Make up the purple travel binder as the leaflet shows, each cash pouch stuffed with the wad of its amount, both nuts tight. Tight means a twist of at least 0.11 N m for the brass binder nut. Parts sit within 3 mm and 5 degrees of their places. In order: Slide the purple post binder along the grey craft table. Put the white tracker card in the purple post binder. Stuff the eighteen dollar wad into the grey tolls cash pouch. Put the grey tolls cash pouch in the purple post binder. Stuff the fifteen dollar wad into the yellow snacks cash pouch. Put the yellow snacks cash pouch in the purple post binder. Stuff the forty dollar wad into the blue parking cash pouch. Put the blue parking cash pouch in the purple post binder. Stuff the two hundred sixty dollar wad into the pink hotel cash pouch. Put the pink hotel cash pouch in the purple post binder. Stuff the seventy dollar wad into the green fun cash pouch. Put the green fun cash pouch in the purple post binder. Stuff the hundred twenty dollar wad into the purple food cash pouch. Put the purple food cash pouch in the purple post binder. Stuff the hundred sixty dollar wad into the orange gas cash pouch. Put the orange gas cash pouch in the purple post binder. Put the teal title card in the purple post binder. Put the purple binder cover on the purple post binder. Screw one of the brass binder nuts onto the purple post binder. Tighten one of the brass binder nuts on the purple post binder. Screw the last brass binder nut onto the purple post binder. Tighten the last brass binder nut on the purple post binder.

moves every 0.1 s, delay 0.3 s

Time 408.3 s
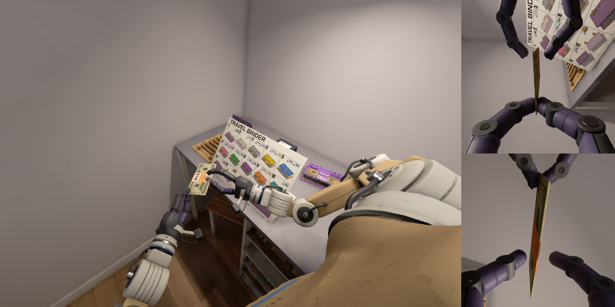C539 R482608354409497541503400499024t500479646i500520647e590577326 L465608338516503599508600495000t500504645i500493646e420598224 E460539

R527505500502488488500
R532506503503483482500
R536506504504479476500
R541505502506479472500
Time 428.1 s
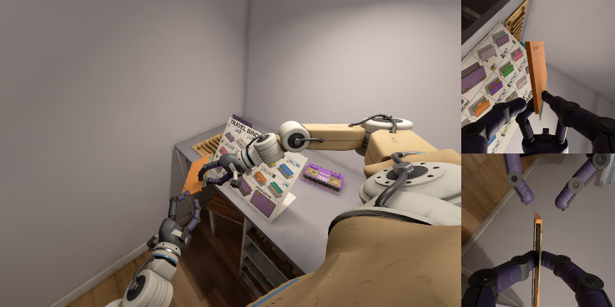C539 R479602350419558503442419496000t500495645i500506646e592550336 L468607330515508599448416515025t500521646i500479647e412580237 E460539

R551464520521497486500
R552465520521498486500
R553468520521499486500
R554472520521500485500e519485474 L500498498500500499500
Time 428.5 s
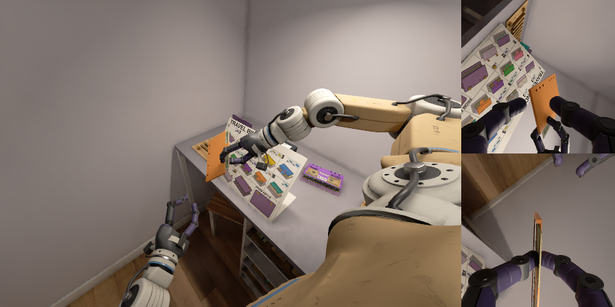C539 R499587359428567518431434471000t500495645i500506646e603537328 L468607328515507599448416514025t500521646i500479647e411581237 E460539

R555476520521502485500e516488473 L499499497500500495500
R557479521520503484500e516487471 L498499496499500488500
R558485521519504483500e515487470 L497499494498499476500
R558492521518506482500 L497499492497498466500
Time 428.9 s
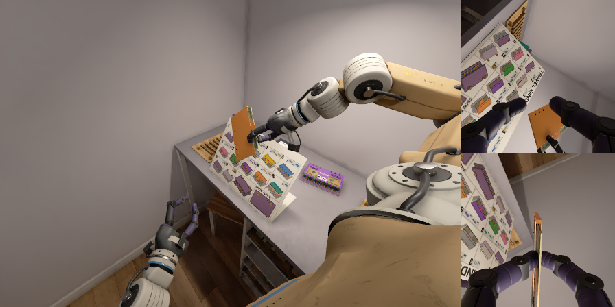C539 R522575369442572538421461454000t500495645i500506646e611530316 L468607328515507599447417514025t500521646i500479647e411581236 E460539

R558500520516507482500 L496499491496498458500
R559507519514508481500 L495500490495498453500
R556516518512509480500 L495500490495498451500
R554525516510510479500 L495499490496498451500e502516482
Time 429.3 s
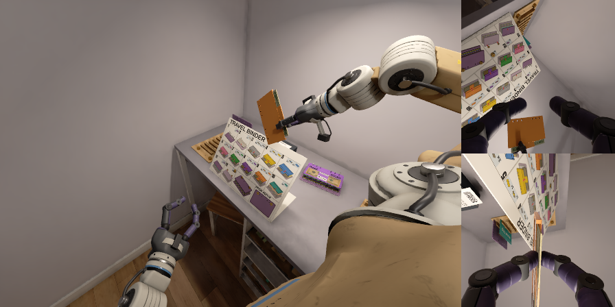C539 R547570379463570561412494453000t500495645i500506646e617525304 L467607326516505599419443516025t500521646i500479647e410587230 E460539

R550534514507511478500 L495499490495499451500e502513484
R547541512505511478500 L495500490494499450500e502513482
R541546508502510478500 L495500490494499451500e502512482
R538550505501509477500 L495499490494500452500
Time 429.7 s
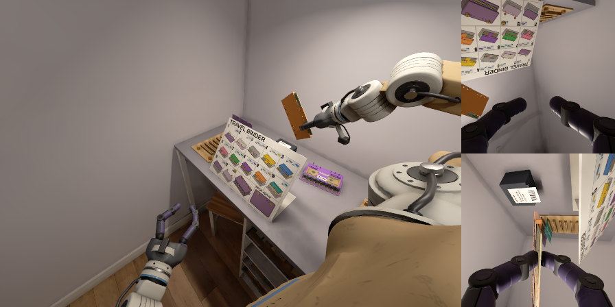C539 R571579388490566574410526465000t500495645i500506646e618524301 L464607323515501599402511515025t500521646i500479647e410594223 E460539

R534553503500508476500 L495499490494500451500
R533556501499507475500 L495499490493500451500
R532558498498506473500 L496499491493500454500
R531558496498504472500 L496499492495500460500e501505488
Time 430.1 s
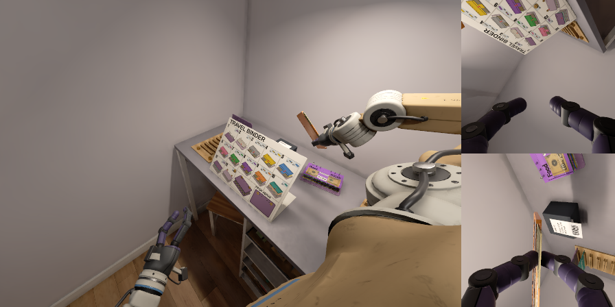C539 R589599392521562576419554478000t500495645i500506646e614528311 L462608319514500599433573510025t500521646i500479647e410599214 E460539

R530558494499502470500 L497499493497500471500
R531557492500501469500 L498499495498500482500
R530550490502499470500 L499499497499500491500
R526538490503498473500
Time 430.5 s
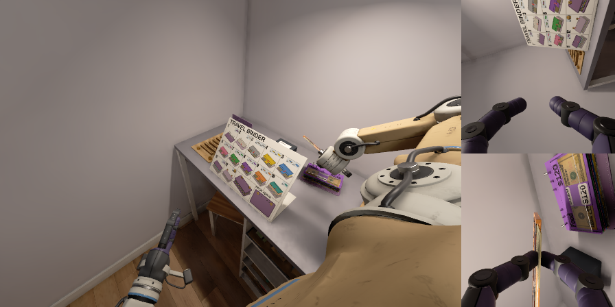C539 R603622392548551572444580481000t500495645i500506646e605542326 L461608316514500599489599502025t500521646i500479647e411601208 E460539

R518525492503498479500
R510514494503498487500
R504506495
hold
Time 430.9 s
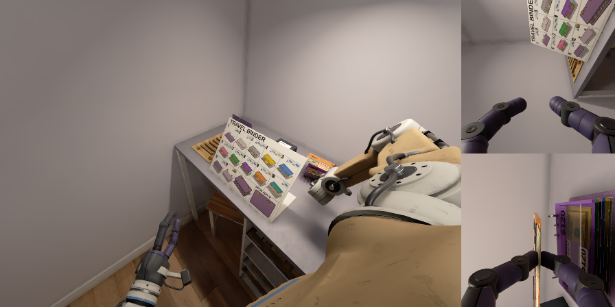C539 R615641390563526573481597482000t500495645i500506646e593562332 L460608315514500599500600500025t500521646i500479647e411602207 E460539

R500499498
hold
hold
R500500498499499501500
